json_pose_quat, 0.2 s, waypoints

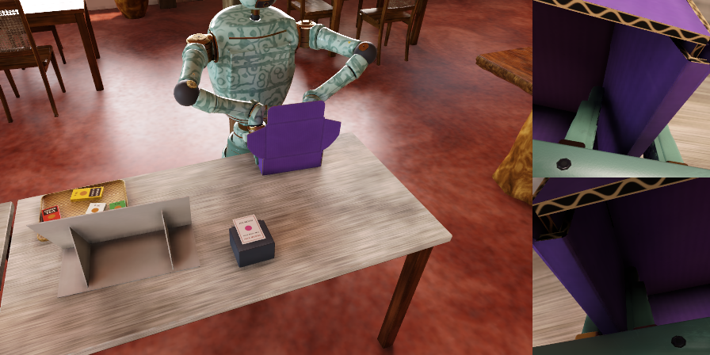R 434 -120 26, 37 -4 -93, 13 99 1, 9. L 460 118 34, 36 -5 -93, 12 99 -1, 34. Base. Camera 1662 -606 1020, -71 30 -63, 38 92 1
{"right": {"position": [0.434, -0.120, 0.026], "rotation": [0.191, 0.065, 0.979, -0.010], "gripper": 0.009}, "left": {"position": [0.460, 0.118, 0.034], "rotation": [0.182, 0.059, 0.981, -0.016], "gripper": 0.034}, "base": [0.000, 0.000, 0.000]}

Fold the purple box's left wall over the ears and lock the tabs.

{"right": {"position": [0.434, -0.120, 0.024], "rotation": [0.191, 0.064, 0.980, -0.005], "gripper": 0.007}, "left": {"position": [0.462, 0.119, 0.035], "rotation": [0.182, 0.059, 0.981, -0.013]}}
